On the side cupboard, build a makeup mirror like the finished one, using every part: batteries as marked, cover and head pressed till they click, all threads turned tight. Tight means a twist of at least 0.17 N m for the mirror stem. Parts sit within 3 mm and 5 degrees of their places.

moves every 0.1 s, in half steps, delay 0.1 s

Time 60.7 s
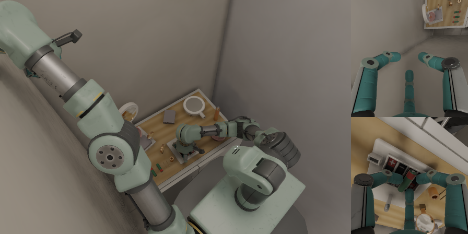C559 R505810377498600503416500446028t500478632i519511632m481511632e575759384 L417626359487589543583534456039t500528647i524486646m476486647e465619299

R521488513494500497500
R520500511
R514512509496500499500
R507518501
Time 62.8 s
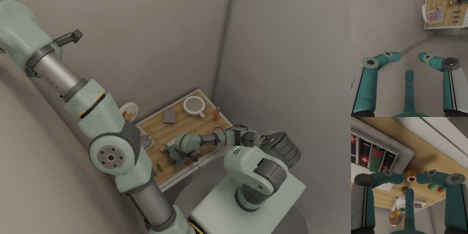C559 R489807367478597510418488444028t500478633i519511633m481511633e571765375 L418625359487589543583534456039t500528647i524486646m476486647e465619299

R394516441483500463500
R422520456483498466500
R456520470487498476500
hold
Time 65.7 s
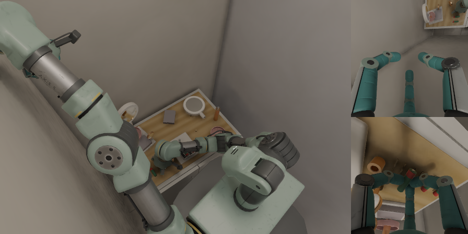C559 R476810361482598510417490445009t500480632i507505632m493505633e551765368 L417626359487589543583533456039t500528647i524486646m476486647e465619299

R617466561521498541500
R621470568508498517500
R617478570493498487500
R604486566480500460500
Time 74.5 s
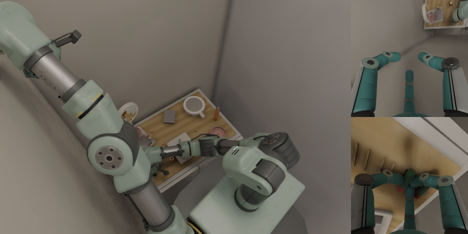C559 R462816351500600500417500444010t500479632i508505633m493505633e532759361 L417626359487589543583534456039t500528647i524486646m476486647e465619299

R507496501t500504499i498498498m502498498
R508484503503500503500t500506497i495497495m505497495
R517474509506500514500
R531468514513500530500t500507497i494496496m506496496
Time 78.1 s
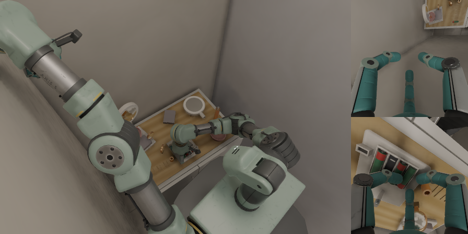C559 R500809374501600500417501444029t500478633i519511633m481511632e569755387 L417626359487589543583534456039t500528647i524486646m476486647e465619299

hold
Rm500499500
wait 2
R507492501
R514488506
R520488511501500501500
R523494514
R518504510
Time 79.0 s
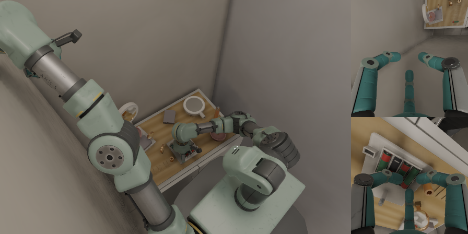C559 R502808376501600500417501444029t500478633i519511633m481511632e570754388 L417626359487589543583534456039t500528647i524486646m476486647e465619299

R511512506
R506518500
R503520497
R503518497500500500500
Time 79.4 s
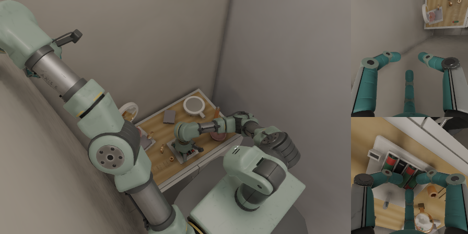C559 R504810377500600500417500444028t500478633i519511632m481511631e573755388 L417626359487589543583534456039t500528647i524486646m476486647e465619299

hold
Rm499501503
Ri501501503
hold
Ri501501504m499502504
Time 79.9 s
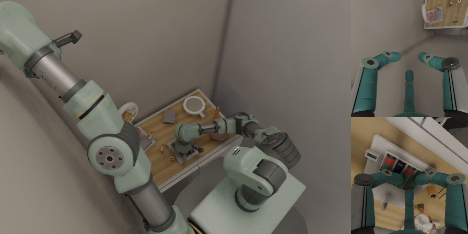C559 R504810377499600500417499444027t500478633i518510630m482510631e573755387 L417626359487589543583534456039t500528647i524486646m476486647e465620299

R504504499t500499500i502502504m498503504
R504488499501500499500i503502504
R497482492508500503500t500501500i501501503m499501503
R482480482521500507500t500501500m498501502e482510487
R461482466537500514500i500499500m500499500
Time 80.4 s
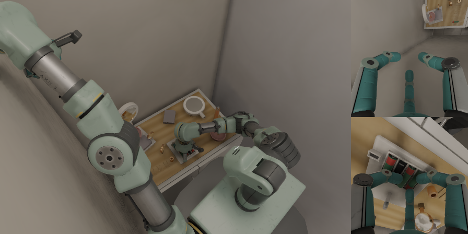C559 R504809377499600501417500444030t500477633i520512634m481512634e573755388 L417626359487589543583534456039t500528647i524486646m476486647e465620299

R439488450549500521500i499499499m500499499
R417492436556500526500m501499499
R399496426555500527500
R386498422542500520500i500500499
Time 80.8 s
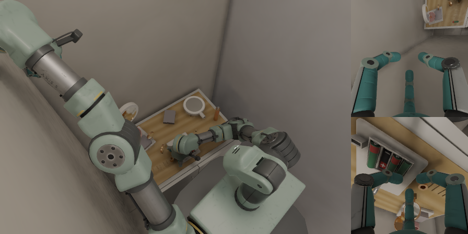C559 R495808372490597524417505444029t500478633i519511633m481511633e566760381 L418625359487589543583534456039t500528647i524486646m476486647e466619299

R377500419
R375502422499500501500
R377504424473500490500
R389506433455500480500
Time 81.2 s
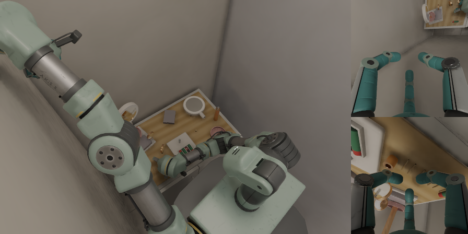C559 R476808359482590540417508445028t500478633i519511632m481511633e548764367 L417626359487589543583534456039t500528647i524486646m476486647e465619299

R401508443445500476500
R422508453445500476500
R442510464453500481500
R465508476466500489500
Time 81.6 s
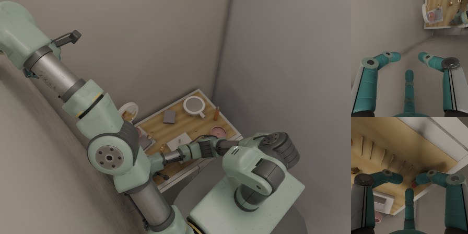C559 R459810349494599515417504444028t500478633i519511632m481511633e529758360 L417626359487589543583534456039t500528647i524486646m476486647e466619299

R482504487480502494500
hold
R500496497497500500500
hold
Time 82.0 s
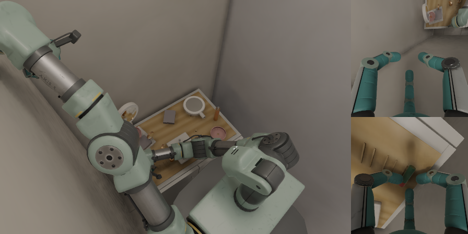C559 R454812346500600500417500444028t500478633i519511632m481511633e523754358 L417626359487589543583534456039t500528647i524486646m476486647e466619299

hold
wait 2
R504498501
R506498503
hold
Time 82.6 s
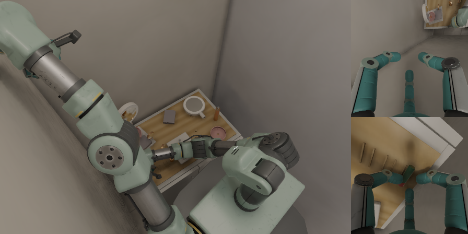C559 R454812346500600500417500444028t500478633i519511632m481511633e523754358 L417626359487589543583534456039t500528647i524486646m476486647e466619299

R504496501
hold
hold
R503506500
R503516500500502500500t500504500i496498500m504498499
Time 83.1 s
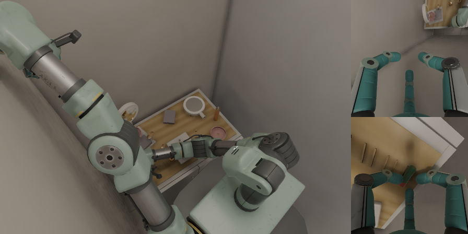C559 R454812346500600500417500444028t500478633i519511632m481511633e524754358 L417626359487589543583534456039t500528647i524486646m476486647e466619299

R503524500t500505500m505497499
R503524500i496498500
R503516500t500504500i496498500m504498500
Rt500499500i496498500m504498500
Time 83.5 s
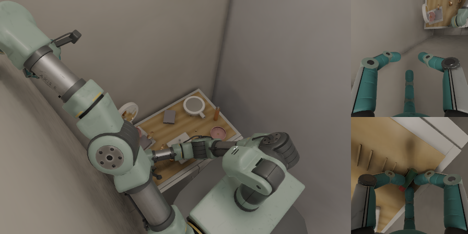C559 R455816346500600500417500445019t500482633i515509632m485509632e524755357 L417626359487589543583534456039t500528647i524486646m476486647e466619299

Ri496497500m499500500
Ri496497500
Ri496497500
Ri496497500
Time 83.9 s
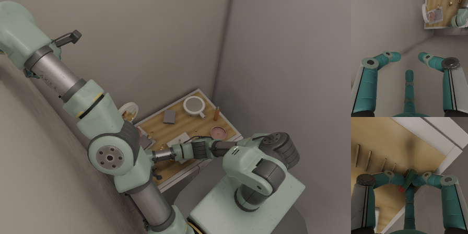C559 R454816346500600500417500445017t500481632i511507632m486508632e524755357 L417626359487589543583534456039t500528647i524486646m476486647e466619299

Ri496497500
Ri496497500
Ri496497500
Ri496496500
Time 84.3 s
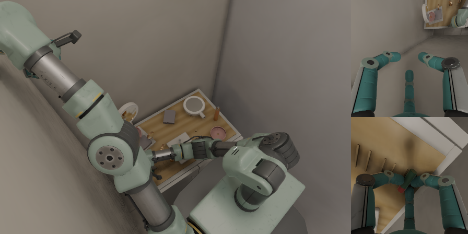C559 R454816346500600500417500445015t500481632i508506633m485509632e524755357 L417626359487589543583534456039t500528647i524486646m476486647e466619299

R504494501501502501500i496496500
R508478503501502504500t500503499i498497498m503499499
R521468513500500514500t500505497i496496495m505497497
R541460524500500531500t500506497m505497497
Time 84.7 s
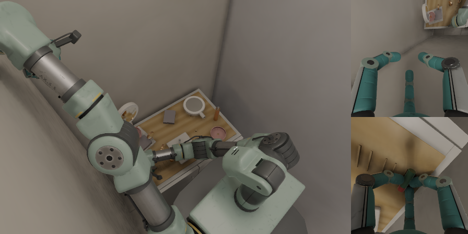C559 R455815346499600500416499445013t500480633i506505633m486508632e524755358 L417626359487589543583533456039t500528647i524486646m476486647e466619299

R568462537498500547500i496495496m504497498
R593466549500500559500t500505498
R611468559498500561500t500505498m502498499
R623470567500498554500
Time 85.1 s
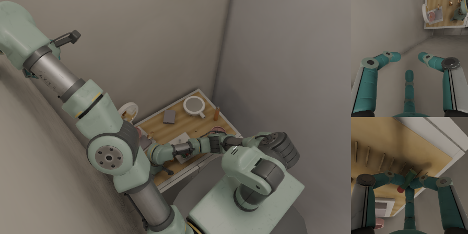C559 R464809353474597500419478445010t500481632i505506632m490507631e543762367 L417626359487589543583533456039t500528647i524486646m476486647e466619299

R628472573500498537500
R628476576501498516500
R626482576500498492500
R620486573500500466500
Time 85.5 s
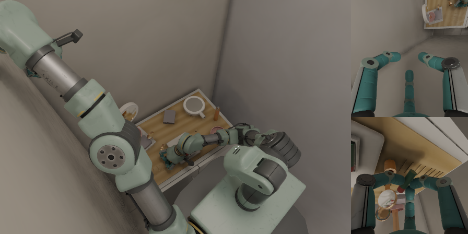C559 R484805365456590500425463445010t500482632i505506632m490507631e575763377 L418626359487589543583534456039t500528647i524486646m476486647e466619299

R609492567500500449500
R596498560500500438500
R578506550500498441500
R558512538500500449500
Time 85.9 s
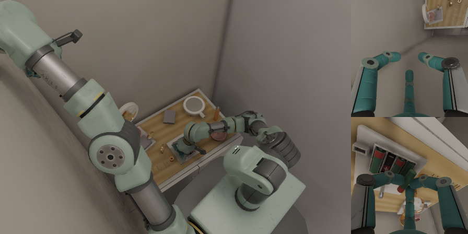C559 R502805375480598500418483445010t500482632i504506632m490507631e583754388 L417626359487589543583534456039t500528647i524486646m476486647e465619299

R537512523502500465500
hold
R508502503
hold
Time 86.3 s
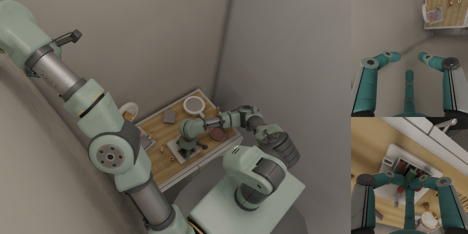C559 R509807380499600500417499445010t500482632i504506632m490507631e578750393 L417626359487589543583534456039t500528647i524486646m476486647e466619299

hold
hold
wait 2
R499496496
R497496494
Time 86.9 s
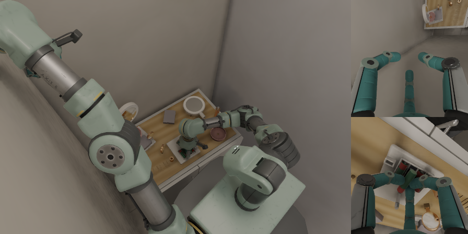C559 R509807380500600500417500445010t500482632i504506632m490507631e578749393 L417626359487589543583534456039t500528647i524486646m476486647e466619299

hold
hold
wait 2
R500502497499498499500
R500506497499496499500
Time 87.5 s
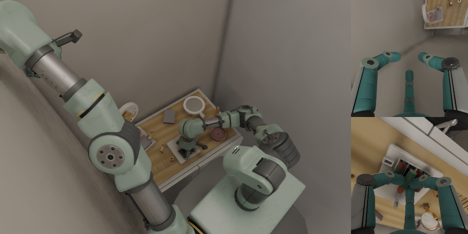C559 R509807379500600500417500445010t500482632i504506632m490507631e578749393 L417626359487589543583534456039t500528647i524486646m476486647e466619299

R500510497499496499500
R500512497t500504498i498496497m501499499
R500508497t500501499i499499499
Rt500499500i501500500m499500500
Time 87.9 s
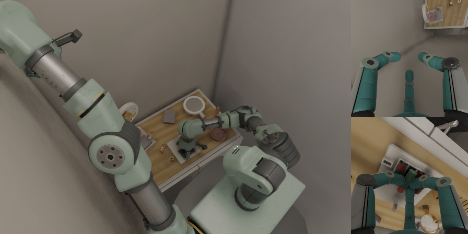C559 R509809379501600499418500443010t500482632i504506632m490507631e577750392 L417626359487589543583534456039t500528647i524486646m476486647e466619299

Rt500498500i502501500m498501500
Rt500497500i503502500m496502500
Rt500496500i504502500m496502500
Ri512505500m494503501
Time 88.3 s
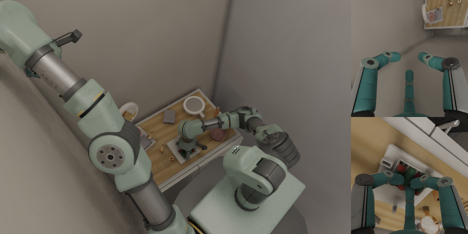C559 R509810379501600499418500443014t500479633i506507632m488508631e577750392 L417626359487589543583534456039t500528647i524486646m476486647e466619299

Rt500499500i511504500
Rt500501500i509502500m496502501
Rm498501501
hold
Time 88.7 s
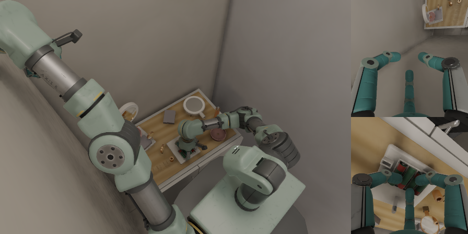C559 R509810379501600499418500443027t500477633i517511632m483511632e577750392 L417626359487589543583534456039t500528647i524486646m476486647e466619299

Rm499500501
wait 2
R504490501
R511484506
R517486511e516496504
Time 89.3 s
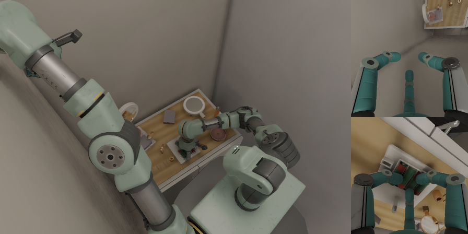C559 R509809379501600499418500443028t500478633i519511632m481511633e577750392 L417626359487589543583534456039t500528647i524486646m476486647e466619299

R521492516501500501500
R518504510
R511512506
R504518501
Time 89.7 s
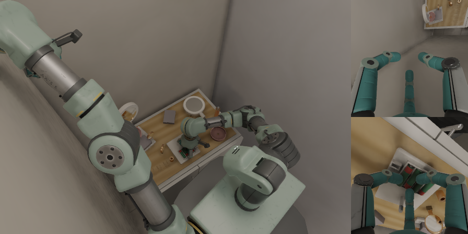C559 R512809382500600500418500443028t500478633i519511632m481511633e581750393 L417626359487589543583534456039t500528647i524486646m476486647e465619299

R503520500
hold
hold
R504512499i501501502m498501502
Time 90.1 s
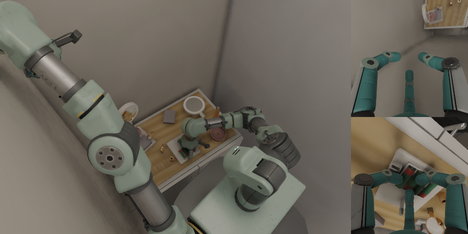C559 R512810382499600500418499443027t500478633i518510631m482510631e582751392 L417626359487589543583534456039t500528647i524486646m476486647e465620299

Ri501501503m498501503
hold
Ri501502504m498501504
R504500499
R504482501501496499500i502502505m497502505
R497464511501482499500
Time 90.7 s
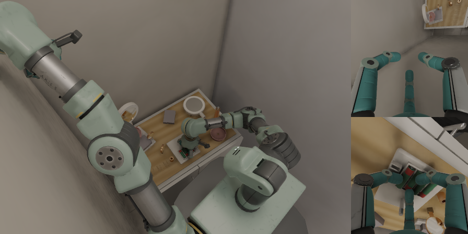C559 R512810382499600500418499443027t500478633i518510631m482510631e582751392 L417626359487589543583534456039t500528647i524486646m476486647e465620299

R486448528501462499500
R476438544500440500500i500500499m500500499
R470440555500422500500i499499498m501499498e467466527
R470452555500420500500i499499498m502499498
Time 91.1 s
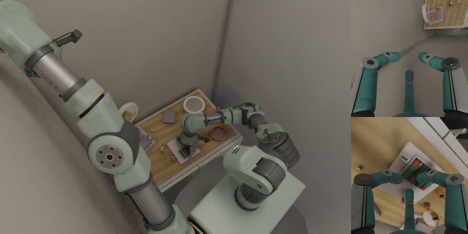C559 R510804386500600500429500430031t500478633i520512635m479512635e580746396 L417626359487589543583534456039t500528647i524486646m476486647e465620299

R473470547500432500500
R481486532500452500500
hold
R496496507
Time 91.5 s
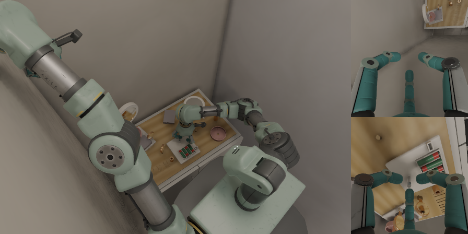C559 R506798394500600500461500408029t500478633i519511633m481511633e576743398 L417626359487589543583534456039t500528647i524486646m476486647e465619299

hold
hold
hold
hold
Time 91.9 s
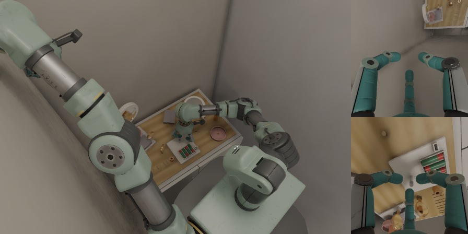C559 R505798395500600500466500406028t500478633i519511633m481511633e575743398 L417625359487589543583534456039t500528647i524486646m476486647e466619299

Rt500493506i506503506m494503506
Rt500475514i522513514m478513514
Rt500458515i537521515m463521515
Rt500452507i543525507m457525507
Rt500465500i532518500m468518500
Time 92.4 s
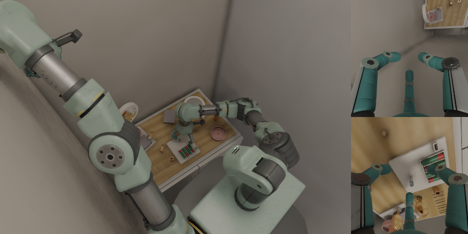C559 R505798395500600500465500406093t500444649i547527649m453527649e575743398 L417626359487589543583534456039t500528647i524486646m476486647e465619299

Ri517510497m483510497
hold
hold
R499494504506498509500t500505499i497498499m503498499
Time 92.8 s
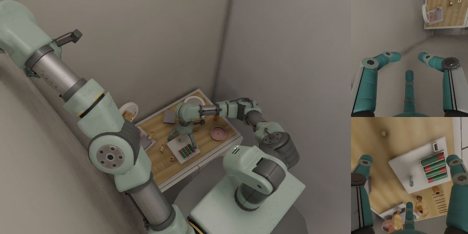C559 R505798395500600500465500406142t500419647i570541647m430541647e575743398 L417626359487589543583534456039t500528647i524486646m476486647e465619299

R494490511510496518500t500513500i490494500m510494500
R489492525515494533500
R483494537521492544500t500509500i491495500m509495500
R477498551527490552500t500506499i491495499m509495499
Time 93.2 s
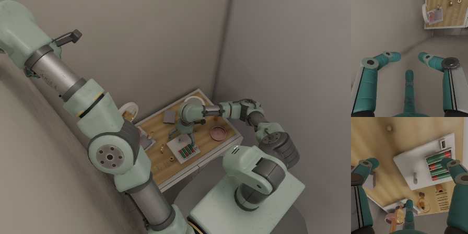C559 R504798398489599505467501405124t500431647i561535647m439535647e579744397 L417626359487589543583534456039t500528647i524486646m476486647e465619299

R470502566532490555500t500505499i491495499m509495499
R463506582531488548500t500505500i491495500m509495500
R456510595525486534500t500506500i495497500m504497500
R451512602514484509500t500507500i495497500m504497500
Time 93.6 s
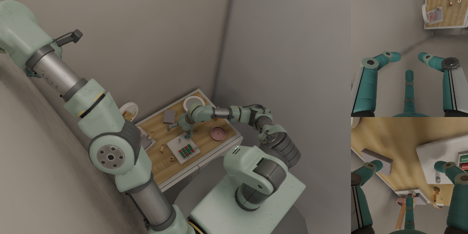C559 R498798409462591518472507404104t500438647i550529647m450529647e590749393 L418625359487589543583534456039t500528647i524486646m476486647e465619299

R446514602503484486500t500508500i496498500m504498500e407480525
R449516593490486465500t500507500i486492499m515492499e365466532
R452516579483486452500t500499500i499499500m502499500
R461514563480488449500t500501500i502501500
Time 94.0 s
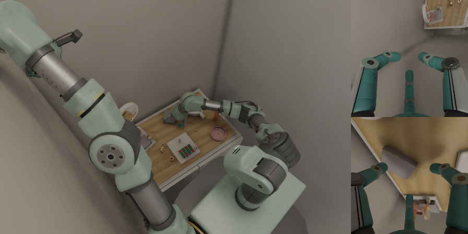C559 R490802426467593515481510402084t500447647i541524646m459524646e579747395 L417626359487589543583534456039t500528647i524486646m476486647e465619299

R469512548480490452500
R477512537482494459500
R484514527487496467500
R491514517490498476500
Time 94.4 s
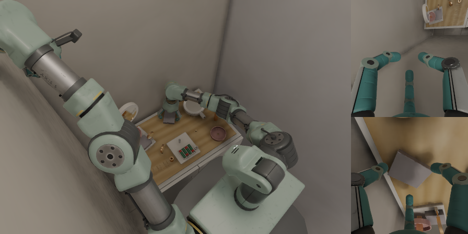C559 R485805434492600503488502401090t500447647i546526646m454526647e554738398 L417626359487589543583534456039t500528647i524486646m476486647e466619299

R499510507
hold
hold
hold
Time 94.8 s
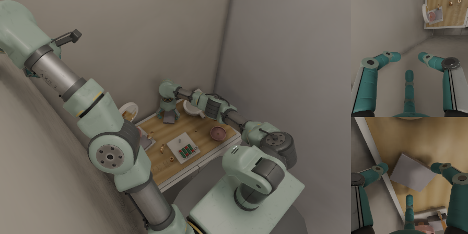C559 R484807436500600500489500401090t500447647i546526646m454526647e540733395 L417626359487589543583534456039t500528647i524486646m476486647e466619299

hold
hold
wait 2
R504494493
hold
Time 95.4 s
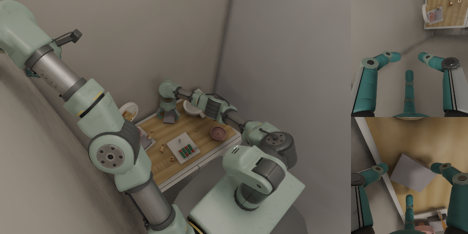C559 R484807436500600500489500401090t500447647i546526646m454526647e540733395 L417626359487589543583534456039t500528647i524486646m476486647e466619299

hold
hold
hold
R501504496
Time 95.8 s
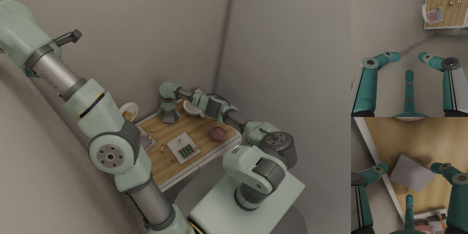C559 R485807436500600500489500401090t500447647i546526646m454526647e541733395 L417625359487589543583534456039t500528647i524486646m476486647e466619299

R503514494500498500500t500504500i496498500m504498500
R503520494t500505500m504497500
R506522494t500505500i495497500m504497500
R504514496t500505500i496497500m504497500
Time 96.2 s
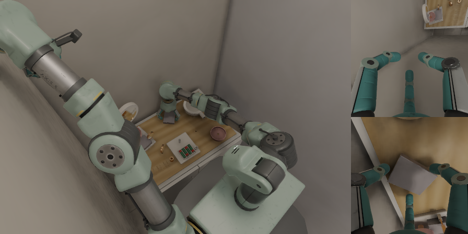C559 R485810436500600500490500401083t500451647i543525646m457524647e540734395 L417626359487589543583534456039t500528647i524486646m476486647e466619299

Rt500505500i496497500m504498500
Rt500505500i496498500m505498500
Rt500505500i496498500m505498500
Rt500501500i499500500m501500500
Rt500516496i479488494m520488494
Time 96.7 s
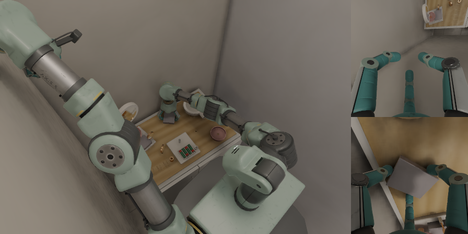C559 R485812436500600500490500401073t500457647i539522647m461522647e539734394 L417625359487589543583534456039t500528647i524486646m476486647e466619299

Rt500532489i460477482m539477482
Rt500543480i449471467m550471467
Rt500541481i451472468m550472468
Ri451473469
R503484492500496500500t500522489i449481468m551482468
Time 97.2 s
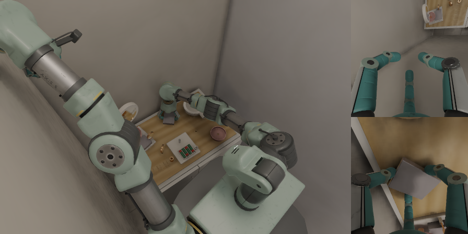C559 R485812436500600500490500401054t500474642i537513645m464513645e539734394 L417626359487589543583534456039t500528647i524486646m476486647e466619299

R506466486500490500500t500509497i446487468m553488468
R511448472501474501500t500504499i446488467m554490467
R520436452501452501500t500503500i447490469m554491468
R529438432500430500500i447492471m553493470
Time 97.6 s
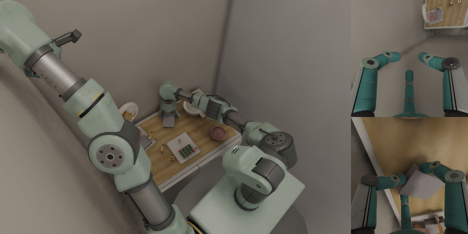C559 R485808434500600500495500400044t500485638i537508644m464507644e543735395 L417626359487589543583534456039t500528647i524486646m476486647e466619299

R533444420500414500500t500502500i447493471m553494470
R534454412499406499500t500501500i446492470m554494470
R534462410499402499500t500501500i446493469m554495469
R533470408499402499500t500499500
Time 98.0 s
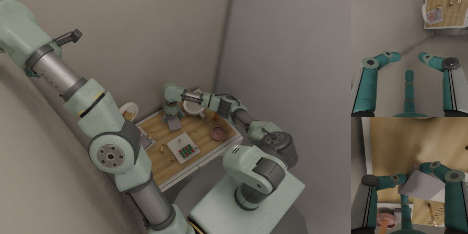C559 R490799423500600501537501407044t500484639i537509644m464508644e556738398 L417625359487589543583534456039t500528647i524486646m476486647e466619299

R534476410499400499500t500498501i446494469m555496469
R534480410499400499500t500498501i445495469
R534482410500400500500t500498501
R534488407500400500500t500515491i452485473m548486473
